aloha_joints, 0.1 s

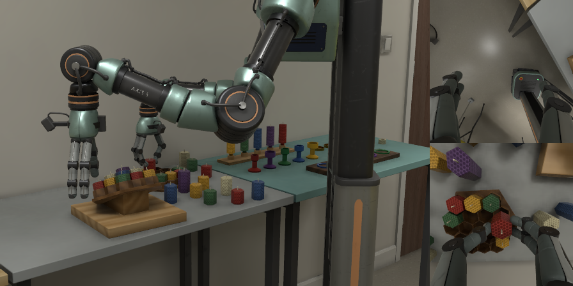R joints 10 19 83 19 -94 -46, 470 -366 94, 0 0 -100, 73 69 0, 29, tips 0 -23 145, 12 23 146, -12 23 146. L joints 20 31 93 32 -113 92, 497 411 248, 0 0 -100, 0 -100 0, 126, tips 0 75 145, 12 -74 147, -12 -74 147. Torso joints 882. Base. Camera 206 1664 608, 3 -98 -22, -100 -3 1
[0.355, 0.545, 1.623, 0.557, -1.970, 1.600, 1.00, 0.000, 0.075, 0.145, 0.012, -0.074, 0.147, -0.012, -0.074, 0.147, 0.174, 0.336, 1.453, 0.327, -1.633, -0.795, 0.23, 0.000, -0.023, 0.145, 0.012, 0.023, 0.146, -0.012, 0.023, 0.146, 0.882, 0.000, 0.000, 0.000]

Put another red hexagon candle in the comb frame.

[0.355, 0.545, 1.623, 0.557, -1.971, 1.601, 1.00, 0.000, 0.075, 0.145, 0.012, -0.074, 0.147, -0.012, -0.074, 0.147, 0.176, 0.336, 1.433, 0.336, -1.617, -0.793, 0.11, 0.000, -0.011, 0.141, 0.012, 0.012, 0.143, -0.012, 0.014, 0.144, 0.882, 0.000, 0.000, 0.000]
